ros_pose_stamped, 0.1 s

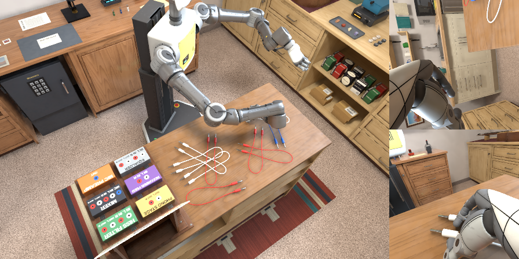R 564 -134 7, -65 -17 -74, -25 97 0, 12, tips 16 30 122, 18 71 124, 7 47 81, -11 43 72. L 779 203 203, 74 37 -56, -44 90 0, 12, tips 16 -31 122, 18 -71 123, 7 -47 80, -11 -44 71. Base. Camera 658 -1136 1288, -21 51 -83, 91 41 2
right_pose: {position: {x: 0.5641, y: -0.1339, z: 0.0067}, orientation: {x: 0.118, y: -0.926, z: 0.046, w: 0.356}}
right_gripper: {position: 0.0123}
right_thumb: {thumb_x: 0.0164, thumb_y: 0.0305, thumb_z: 0.1223}
right_index: {index_x: 0.0177, index_y: 0.0710, index_z: 0.1235}
right_middle: {middle_x: 0.0068, middle_y: 0.0469, middle_z: 0.0807}
right_ring: {ring_x: -0.0108, ring_y: 0.0434, ring_z: 0.0718}
left_pose: {position: {x: 0.7795, y: 0.2033, z: 0.2029}, orientation: {x: -0.202, y: 0.859, z: 0.107, w: 0.458}}
left_gripper: {position: 0.0120}
left_thumb: {thumb_x: 0.0164, thumb_y: -0.0307, thumb_z: 0.1223}
left_index: {index_x: 0.0178, index_y: -0.0709, index_z: 0.1234}
left_middle: {middle_x: 0.0069, middle_y: -0.0469, middle_z: 0.0801}
left_ring: {ring_x: -0.0112, ring_y: -0.0435, ring_z: 0.0711}
base: {forward: 0.0000, left: 0.0000, turn_left: 0.000}

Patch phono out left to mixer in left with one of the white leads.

right_pose: {position: {x: 0.5650, y: -0.1388, z: -0.0005}, orientation: {x: 0.118, y: -0.926, z: 0.046, w: 0.355}}
right_gripper: {position: 0.0124}
right_thumb: {thumb_x: 0.0162, thumb_y: 0.0304, thumb_z: 0.1224}
right_index: {index_x: 0.0172, index_y: 0.0711, index_z: 0.1235}
right_middle: {middle_x: 0.0067, middle_y: 0.0469, middle_z: 0.0807}
right_ring: {ring_x: -0.0109, ring_y: 0.0434, ring_z: 0.0714}
left_pose: {position: {x: 0.7797, y: 0.2032, z: 0.2028}, orientation: {x: -0.202, y: 0.859, z: 0.107, w: 0.458}}
left_gripper: {position: 0.0117}
left_thumb: {thumb_x: 0.0163, thumb_y: -0.0311, thumb_z: 0.1224}
left_index: {index_x: 0.0178, index_y: -0.0712, index_z: 0.1236}
left_middle: {middle_x: 0.0064, middle_y: -0.0469, middle_z: 0.0802}
left_ring: {ring_x: -0.0112, ring_y: -0.0428, ring_z: 0.0711}
